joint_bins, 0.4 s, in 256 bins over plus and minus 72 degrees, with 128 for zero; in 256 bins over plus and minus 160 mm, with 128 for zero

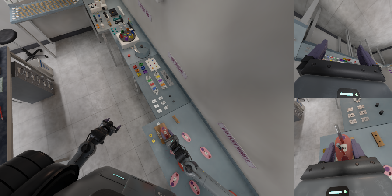R joints 2 48 -74 100 17 -11 -150, 299 -108 118, 56 55 -62, 70 -71 0, 52. L joints -52 14 0 128 0 -50 1, 230 292 183, 44 5 -90, 19 97 15, 94. Torso joints 657. Base. Camera 213 18 984, 34 11 -93, 32 -95 0

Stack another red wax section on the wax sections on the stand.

128 121 127 114 128 136 129 181 128 128 128 128 128 128 128 255 128 128 128 128
